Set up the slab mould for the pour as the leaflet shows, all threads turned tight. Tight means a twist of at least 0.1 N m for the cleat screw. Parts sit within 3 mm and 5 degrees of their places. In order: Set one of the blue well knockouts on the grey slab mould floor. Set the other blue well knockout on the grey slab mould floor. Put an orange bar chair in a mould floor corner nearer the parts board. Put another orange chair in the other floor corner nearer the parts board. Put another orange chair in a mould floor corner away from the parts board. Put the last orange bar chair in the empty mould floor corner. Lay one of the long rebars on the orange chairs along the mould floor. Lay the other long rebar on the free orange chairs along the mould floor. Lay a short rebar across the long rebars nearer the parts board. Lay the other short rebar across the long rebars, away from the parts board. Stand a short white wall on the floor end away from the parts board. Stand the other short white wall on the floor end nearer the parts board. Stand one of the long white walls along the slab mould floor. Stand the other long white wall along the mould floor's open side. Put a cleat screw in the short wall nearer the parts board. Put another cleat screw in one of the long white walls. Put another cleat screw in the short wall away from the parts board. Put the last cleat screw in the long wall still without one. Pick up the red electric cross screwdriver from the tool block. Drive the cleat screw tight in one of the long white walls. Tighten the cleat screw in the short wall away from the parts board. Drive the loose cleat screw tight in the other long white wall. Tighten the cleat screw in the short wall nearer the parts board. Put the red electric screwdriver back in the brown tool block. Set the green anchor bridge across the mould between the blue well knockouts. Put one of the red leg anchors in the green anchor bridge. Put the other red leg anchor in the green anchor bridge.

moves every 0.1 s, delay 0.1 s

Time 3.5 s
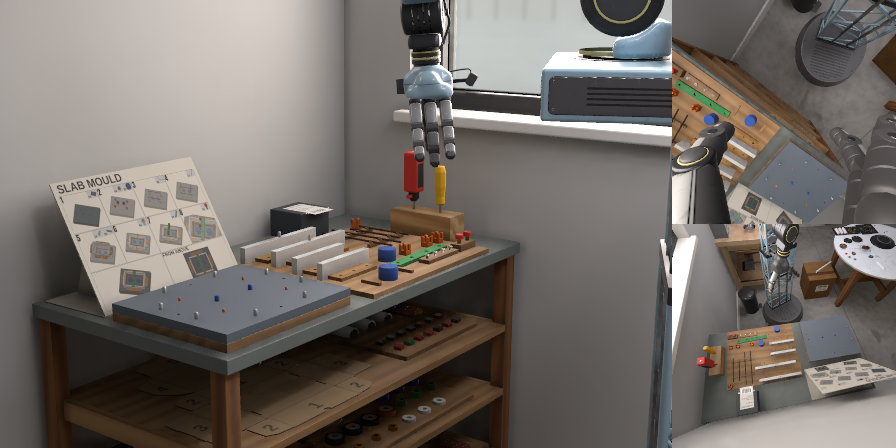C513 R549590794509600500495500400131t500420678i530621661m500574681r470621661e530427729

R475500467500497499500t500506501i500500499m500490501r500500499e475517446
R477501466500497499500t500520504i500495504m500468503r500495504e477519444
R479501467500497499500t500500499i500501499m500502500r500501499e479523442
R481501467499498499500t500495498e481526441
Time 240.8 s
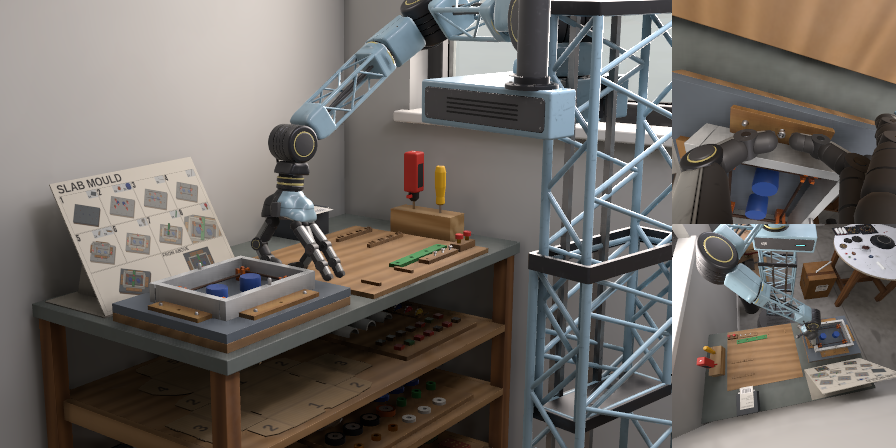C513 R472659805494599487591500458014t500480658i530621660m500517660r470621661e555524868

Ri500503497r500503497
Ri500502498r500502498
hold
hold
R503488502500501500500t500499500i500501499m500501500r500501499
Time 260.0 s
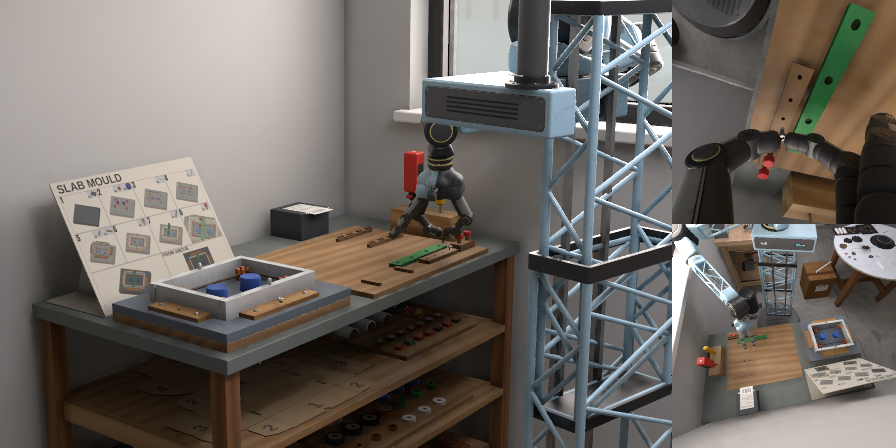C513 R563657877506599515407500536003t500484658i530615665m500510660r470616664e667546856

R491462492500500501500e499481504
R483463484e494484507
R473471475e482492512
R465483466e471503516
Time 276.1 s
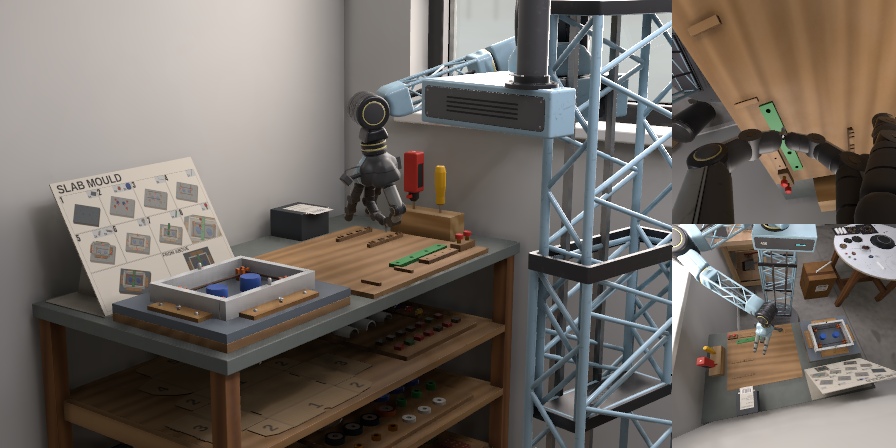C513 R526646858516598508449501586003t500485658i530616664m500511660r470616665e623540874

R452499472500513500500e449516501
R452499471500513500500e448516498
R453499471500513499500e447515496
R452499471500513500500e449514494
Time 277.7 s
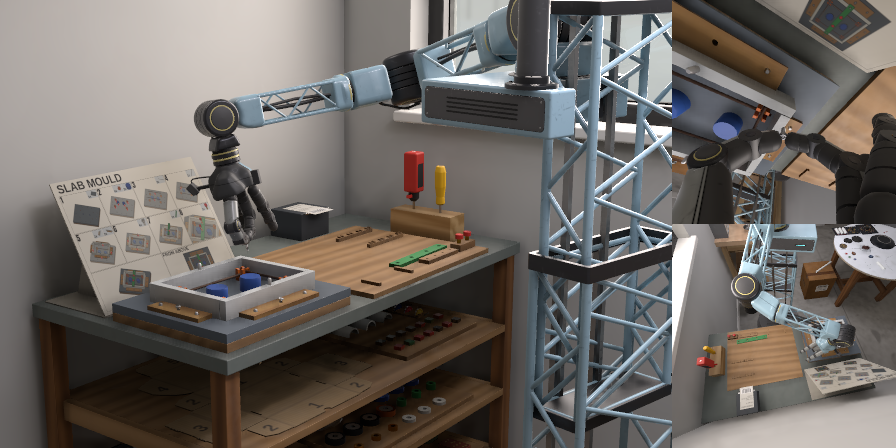C513 R448644811522597494522501597003t500485658i530616664m500511660r470616665e540559855

R454503473500512501500e461503470
R460509476500510501500e465505470
R467516480500507500500e471507471
R476520485e478508476
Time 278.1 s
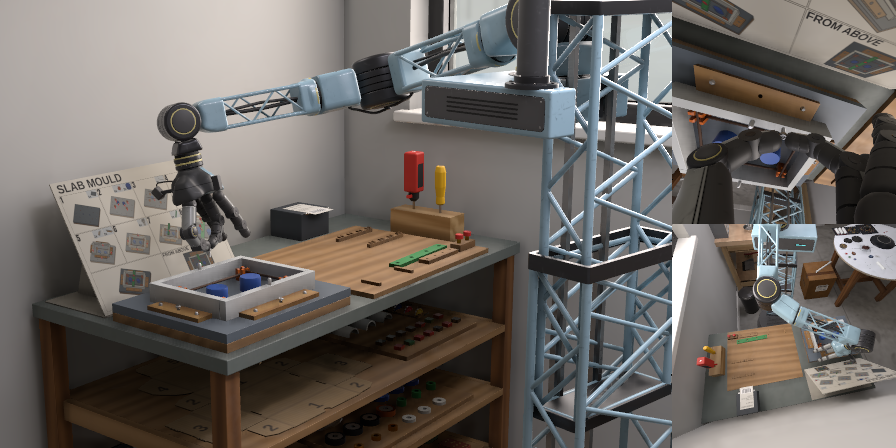C513 R429646800522597491539500592003t500485658i530616664m500511660r470616665e523560842

R483520490501502501500e485508482
R491513496
hold
R501500501
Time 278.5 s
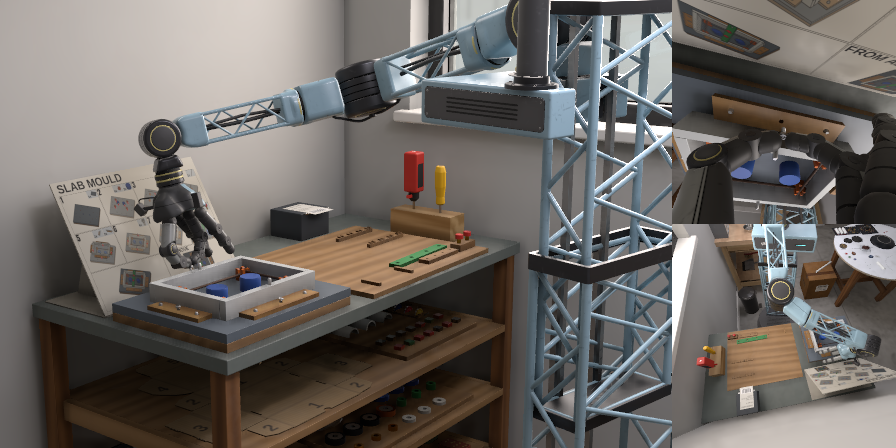C513 R421653795522597491542499591003t500485658i530616664m500511660r470616665e516563834

hold
hold
Rm500497498
R500500500
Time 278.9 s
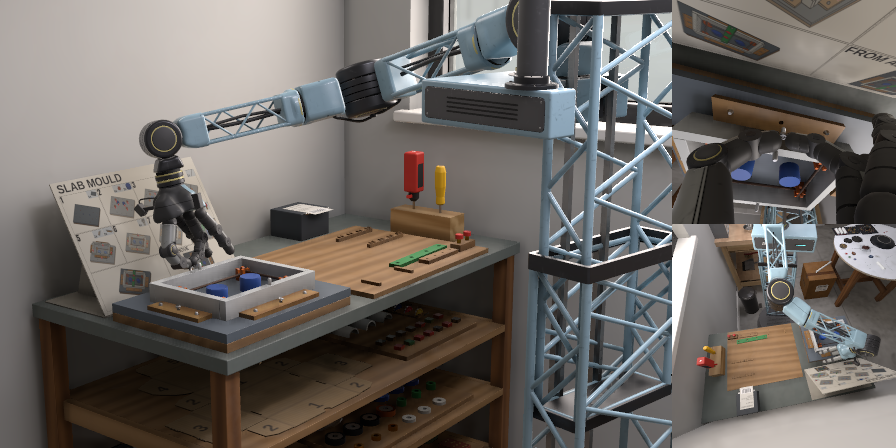C513 R421653795521597491542499591003t500485658i530616664m500511660r470616665e516563834

R499502499
R499503498
R499505498
R499504499
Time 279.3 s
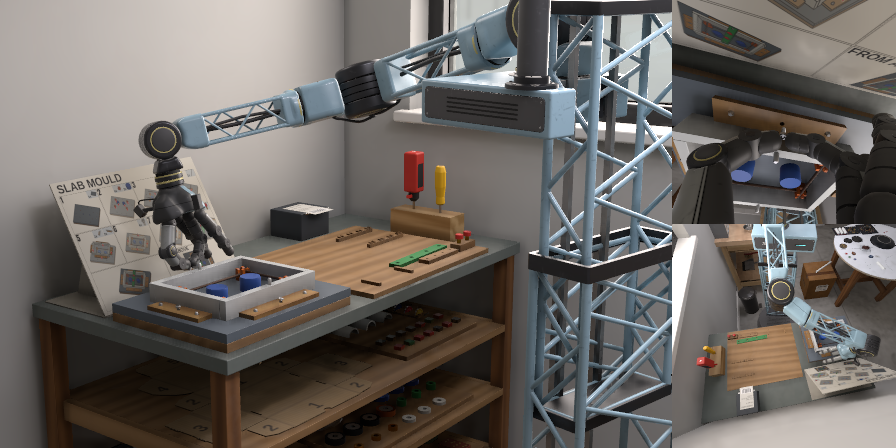C513 R421654794521597491542499591003t500485658i530616664m500511660r470616665e516563834

hold
hold
hold
R499500500
R497500500
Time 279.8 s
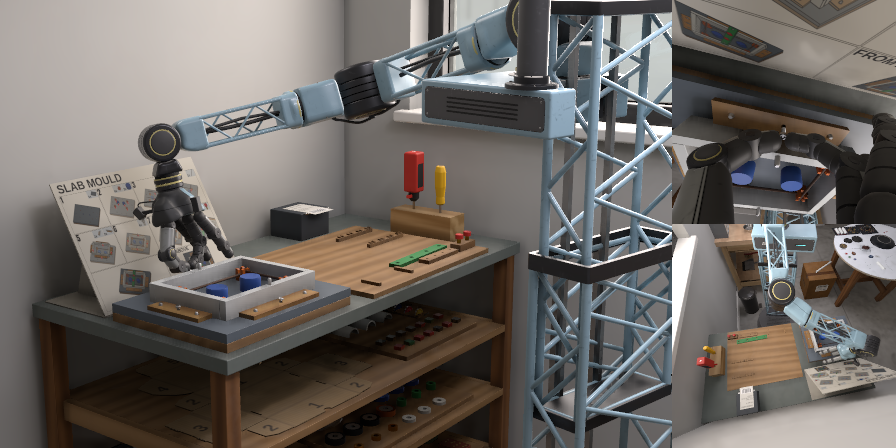C513 R421655794521597491542499591003t500485658i530616664m500511660r470616665e515563833

hold
R500501500
R502502500
hold
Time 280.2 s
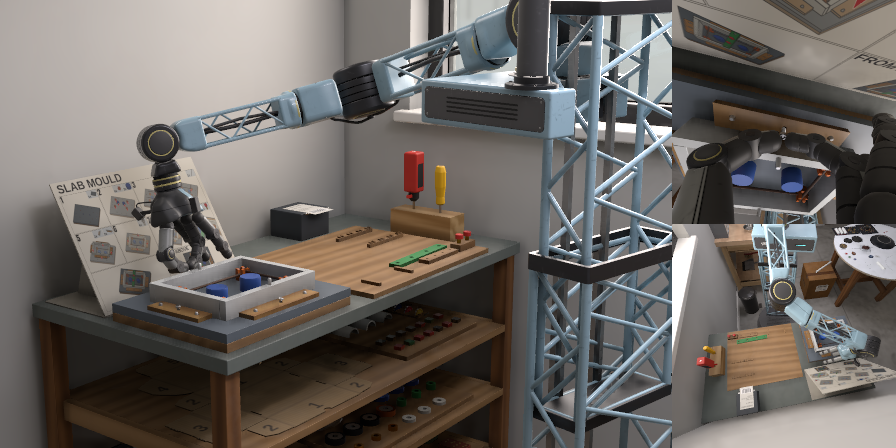C513 R420655794521597491542499591003t500485658i530616664m500511660r470616665e515563832

R501501499
R501501499
R502502499
R502502500
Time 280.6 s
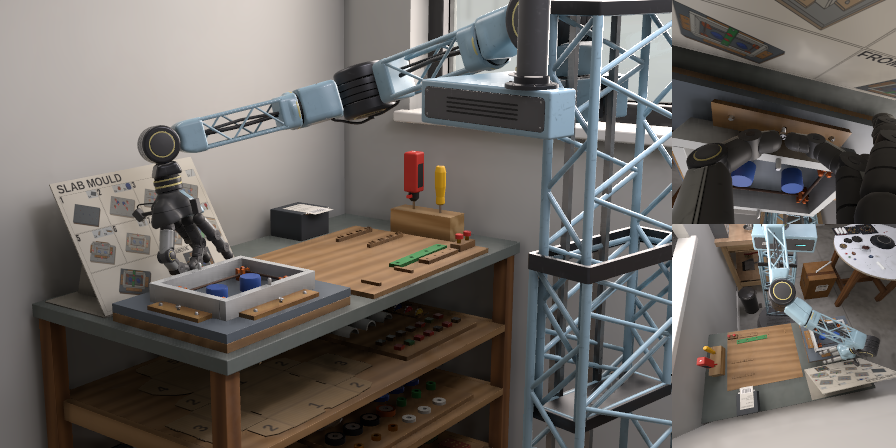C513 R420656794521597491542499591003t500485658i530616664m500511660r470616665e515564833

R501502500
R500502500
R500502500
R500503500
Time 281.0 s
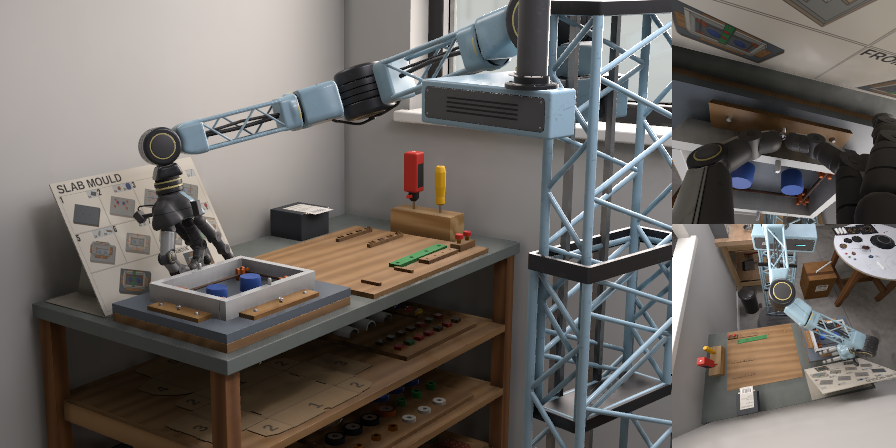C513 R421657794521597491542499591003t500485658i530616664m500511660r470616665e515564833

R500504500
R500504500
hold
hold
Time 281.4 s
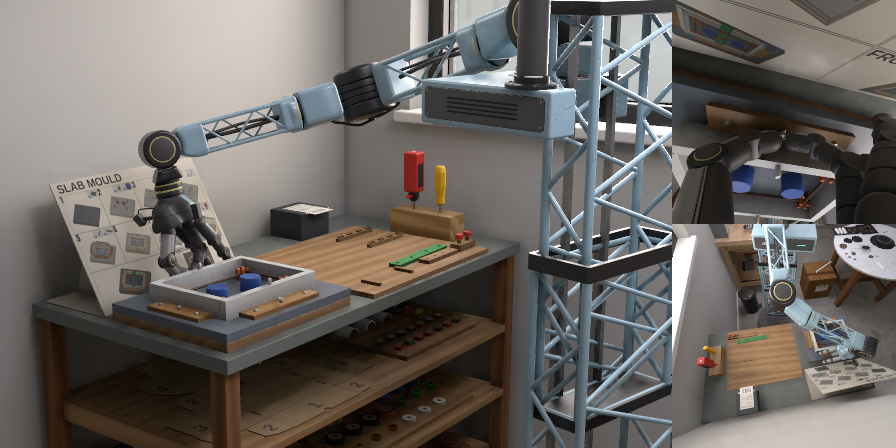C513 R421659794521597491542499591003t500485658i530616664m500511660r470616665e515565832

hold
Rt500501499m500499499
Rt500500501m500499500
R500500500t500499500m500501500
hold
Rt500498500i500501499m500503500r500501499
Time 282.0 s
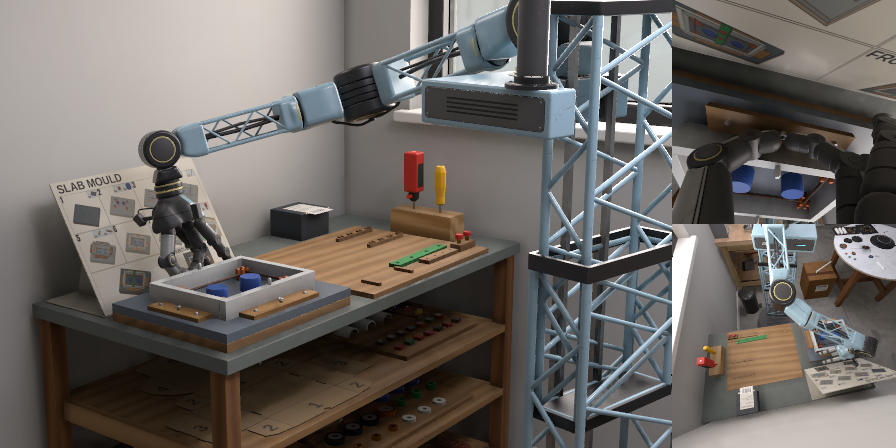C513 R421659794521597491542499591003t500485659i530616664m500511660r470616665e515565832

Rt500497500m500502500
Rt500496500m500504500
Ri500503497r500504497
Ri500505496r500506496
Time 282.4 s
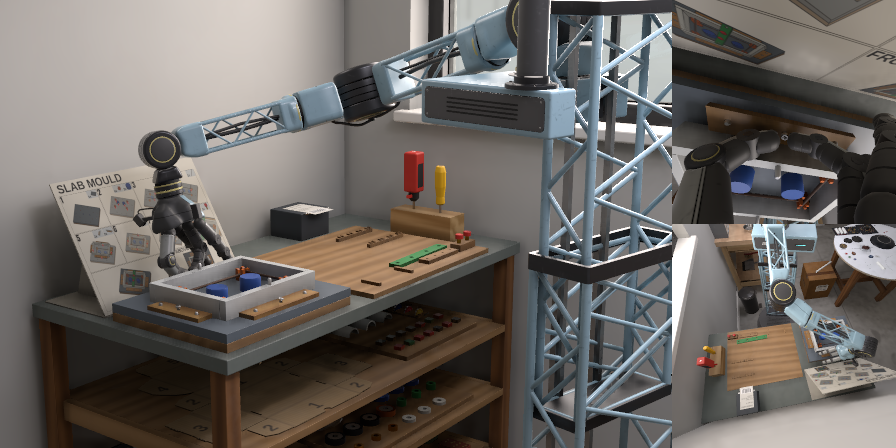C513 R421659794521597491542499591009t500482659i530617663m500515660r470616664e515565832

Rt500500499i500506495r500506495
Ri500505496r500504496
Rr500503497
Ri500502498r500505496
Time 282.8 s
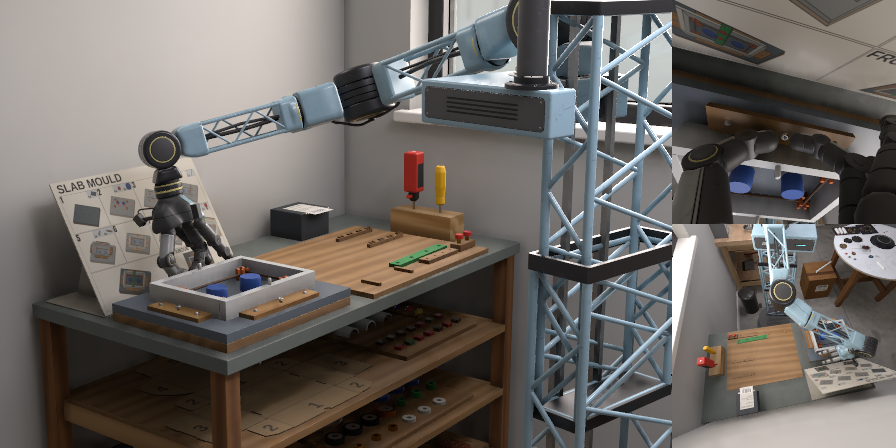C513 R421659794521597491542499591013t500481658i530622659m500517661r470621661e515565832

hold
Ri500501499
R500493500r500501499e501500501
R500480500e502493505
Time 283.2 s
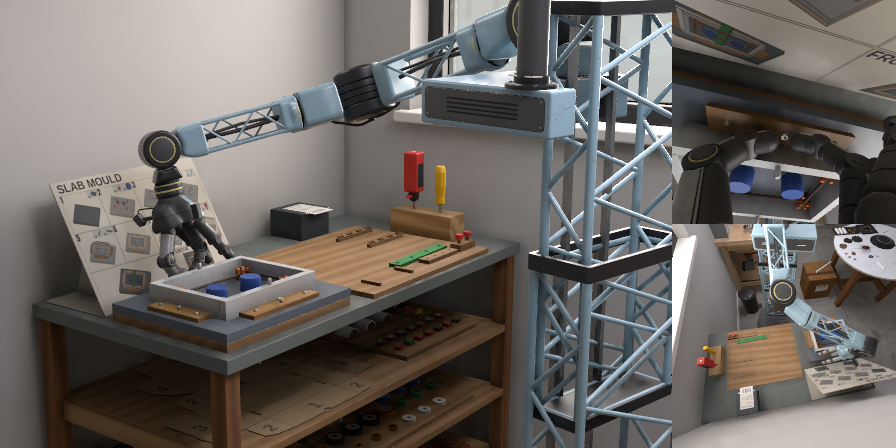C513 R421659794521597491542499591013t500481658i530624657m500517661r470625657e515565832

R500471500e502488507
R500469500e500486507
R501478500e500491505
R500488500
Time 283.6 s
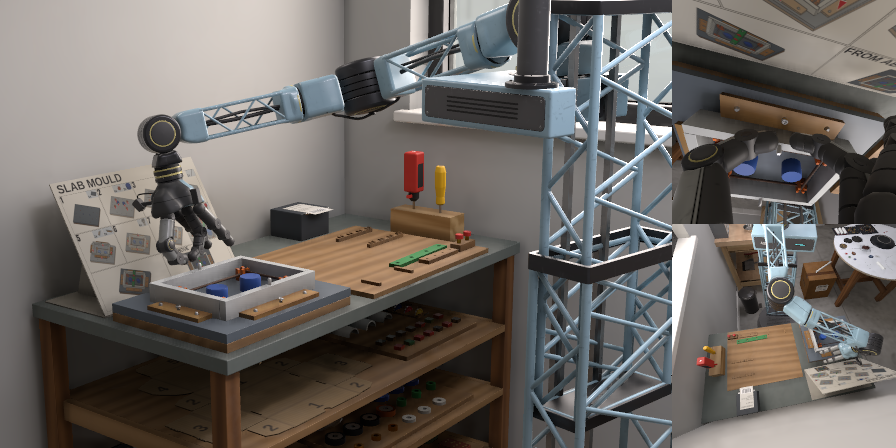C513 R421649794521597491542499591013t500481658i530624657m500517661r470625657e515561834

hold
hold
hold
Rt500497503i500499501m500503502r500498501
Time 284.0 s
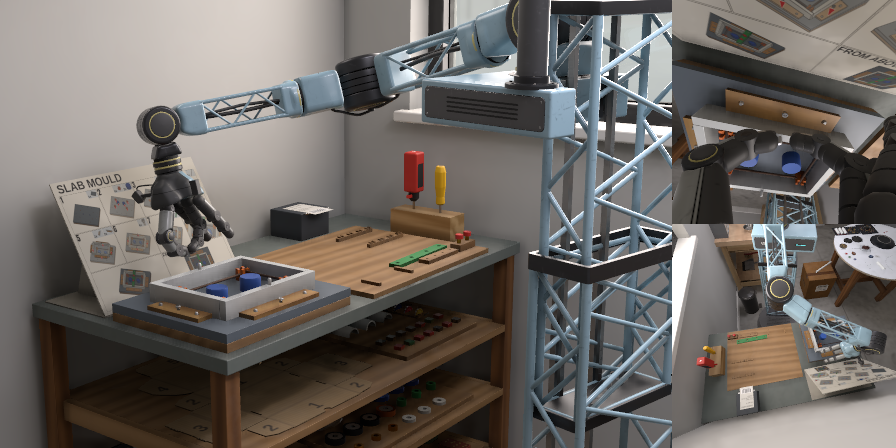C513 R420646794521597491542499591013t500481658i530624657m500517661r470625657e515559835

Rt500482514i500491508m500518513r500491507
Rt500458522i500479516m500545521r500479515
Rt500441516i500471518m500560515r500472517
Rt500445505i500475514m500553504r500475514
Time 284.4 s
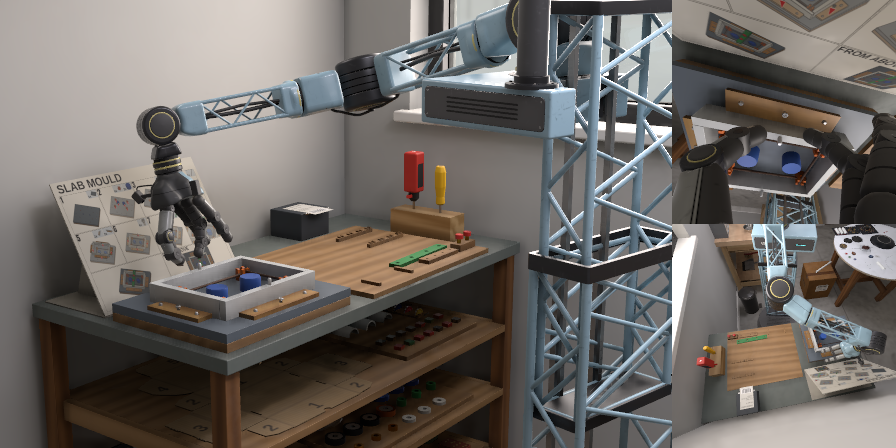C513 R420646794521597491542499591068t500456676i530612667m500547679r470611667e515560835

Rt500463498i500484507
Rt500481496m500514497
Rt500492497
hold
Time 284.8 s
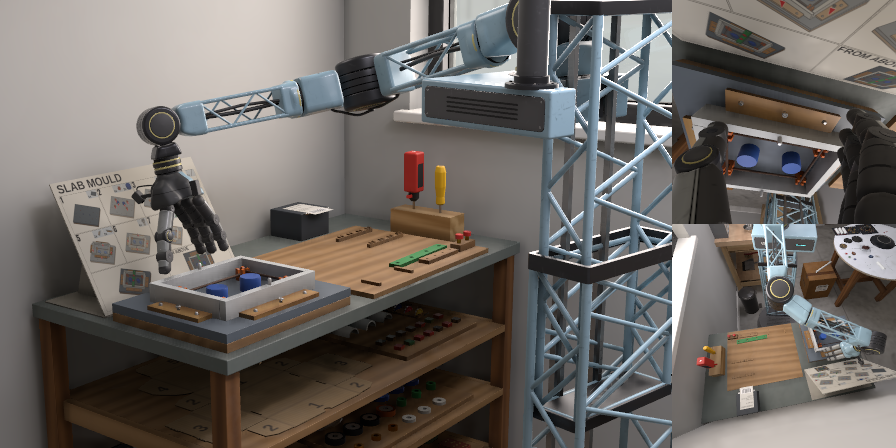C513 R420646794521597491542499591152t500410677i530591678m500589679r470591678e515560835

R502494502t500501499i500496500m500497499r500496500
R504484505500499499500t500505499i500493500m500493499r500492500
R511478514500496498500t500509500i500490500m500491500r500490500
R522482525500493497500t500510500i500490500m500491500r500490500e514491518
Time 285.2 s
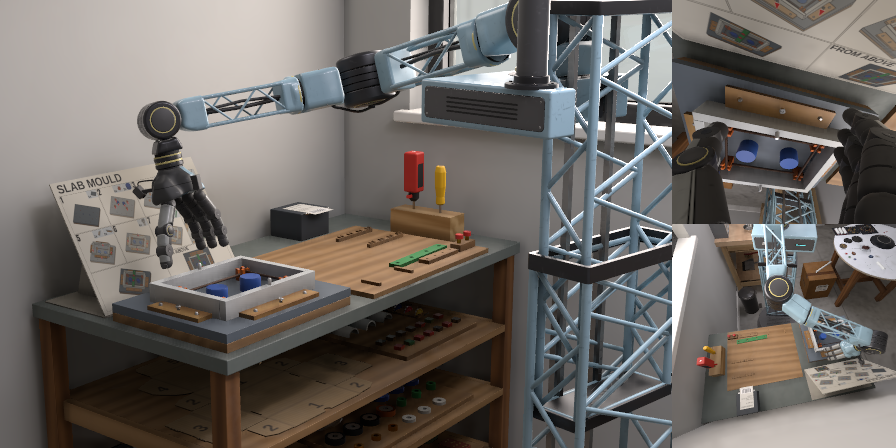C513 R422642795522597491541499591148t500413676i530584678m500584678r470585678e516558836

R530488536501490496500t500510500i500490500m500490500r500490500e520493522
R535491540501489495500t500508500i500490500m500489500r500490500e523493523
R535491541501489494500t500507500i500489500m500489500r500490500e522490522
R535493541501489494500t500506500i500489500m500489500r500489500e522481523
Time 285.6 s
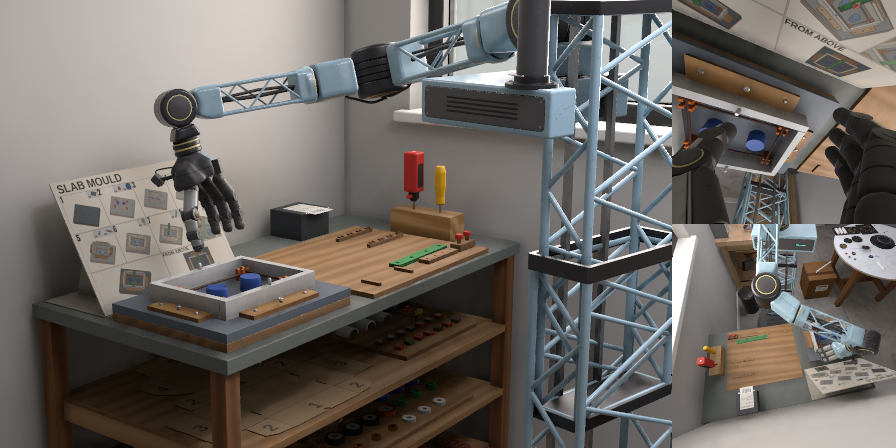C513 R434637810528596496528496596124t500424676i530571678m500571678r470572678e524554845

R535493541501488494500t500507500i500489500m500489500r500489500e519472522
R535492541501488494500t500507500i500489500m500489500r500489500e521474521
R535492541502489494500t500508500i500489500m500489500r500489500e519473519
R534493541502489494500t500509500i500488500m500489500r500488500e520468518
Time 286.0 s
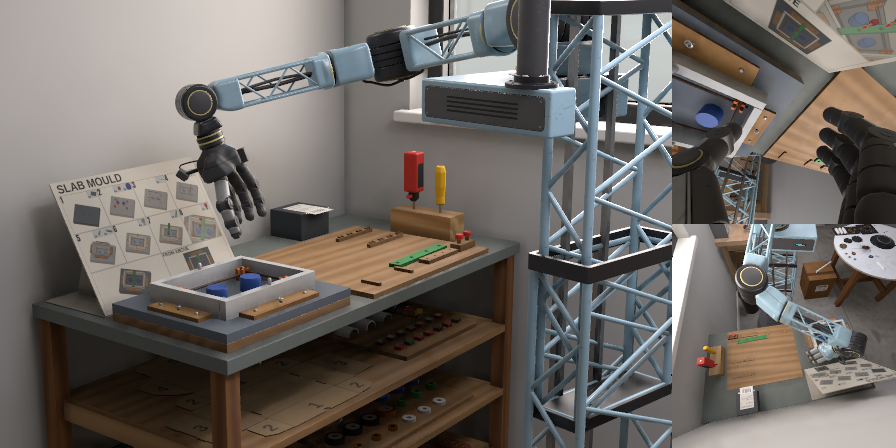C513 R449634826535594503511493599104t500431676i530558678m500558678r470559678e533545854

R534492542501489495500t500510500i500488500m500489500r500488500e520472517
R535492541501489495500t500510500i500488500m500488500r500488500e523482516
R536493541501489494500t500510500i500495500m500490500r500490500e525487515
R535492540502489494500t500510500i500495500m500495500r500495500e522476513
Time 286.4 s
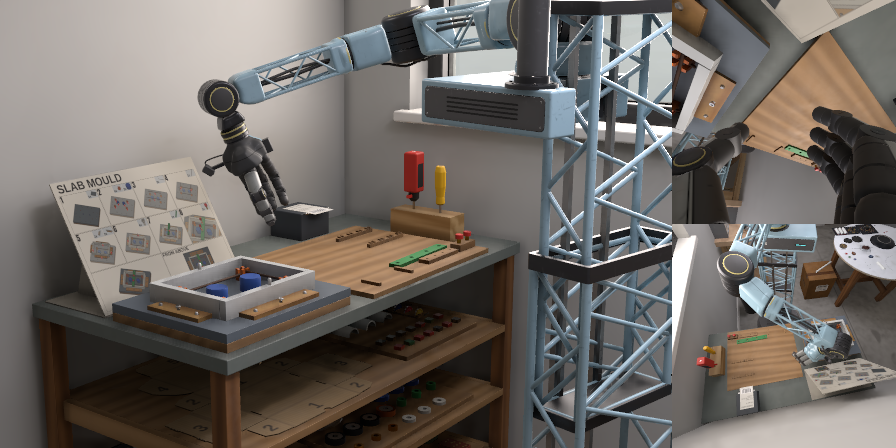C513 R463631844540591510495491599080t500441676i530544678m500544678r470544678e542535862

R535493540502489494500t500510500i500496500m500497500r500497500e518467511
R534492541502488495500t500510500r500498500e521469511
R535493541501488495500t500501500i500499500r500499500e524480512
R535492541501489495500t500507498i500495499m500495499r500495499e527485511
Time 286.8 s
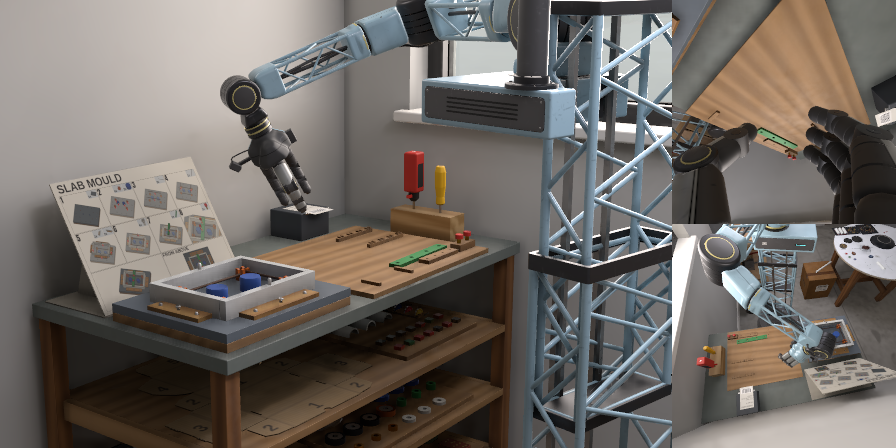C513 R478628861544588519478490597065t500452676i530540678m500540678r470540678e551524867

R535492540502489494500t500502500i500499500m500499500r500499500e527486510
R535492541502489494500t500505500e525484508
R535493541502489495500t500506500i500499500m500498500r500499500e526484508
R536494540502489495500t500514498i500494499m500493499r500494499e526483507
